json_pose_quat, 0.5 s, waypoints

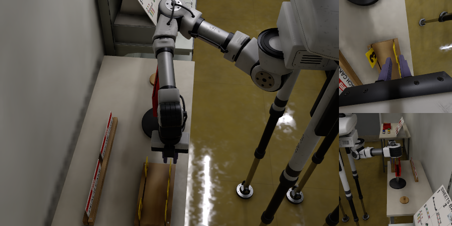R 537 195 874, -1 0 -100, -100 2 1, 20. Base. Camera 507 808 1845, 4 -64 -77, -100 -6 1
{"arm": {"position": [0.537, 0.195, 0.874], "rotation": [0.003, 0.701, -0.713, -0.004], "gripper": 0.020}, "base": [0.000, 0.000, 0.000]}

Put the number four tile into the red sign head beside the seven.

{"arm": {"position": [0.537, 0.195, 0.830], "rotation": [-0.001, 0.701, -0.713, -0.001]}}
